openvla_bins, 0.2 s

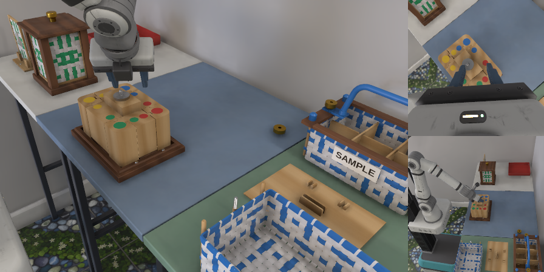R -155 -115 760, -6 36 93, 100 -3 8, 50. Base. Camera 517, 2 -82 -57

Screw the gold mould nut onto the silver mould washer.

157 129 132 117 89 97 115 128 128 128
